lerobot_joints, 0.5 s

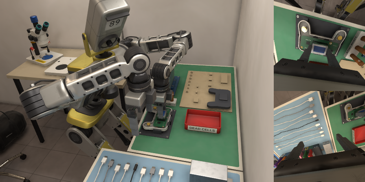R joints 158 60 -131 105 -56 103 -143, 354 -317 247, 0 0 -100, 0 100 0, 110. L joints 101 8 -92 106 -80 87 -76, 323 -44 63, 0 0 -100, -10 99 0, 49. Torso joints 279. Base. Camera 607 -848 738, -37 75 -54, 92 39 -9
{"right_j1.pos": 158.2, "right_j2.pos": 59.8, "right_j3.pos": -130.9, "right_j4.pos": 104.8, "right_j5.pos": -56.0, "right_j6.pos": 103.4, "right_j7.pos": -142.8, "right_grip.pos": 100, "left_j1.pos": 100.8, "left_j2.pos": 7.8, "left_j3.pos": -92.3, "left_j4.pos": 105.9, "left_j5.pos": -79.8, "left_j6.pos": 86.5, "left_j7.pos": -76.4, "left_grip.pos": 45, "t1.pos": 278.5, "forward.pos": 0.0, "left.pos": 0.0, "turn_left.pos": 0.0}

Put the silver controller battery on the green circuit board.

{"right_j1.pos": 158.1, "right_j2.pos": 59.9, "right_j3.pos": -130.9, "right_j4.pos": 104.8, "right_j5.pos": -56.0, "right_j6.pos": 103.4, "right_j7.pos": -142.8, "right_grip.pos": 100, "left_j1.pos": 100.2, "left_j2.pos": 7.8, "left_j3.pos": -92.8, "left_j4.pos": 106.2, "left_j5.pos": -80.5, "left_j6.pos": 86.0, "left_j7.pos": -76.3, "left_grip.pos": 42, "t1.pos": 278.5, "forward.pos": 0.0, "left.pos": 0.0, "turn_left.pos": 0.0}
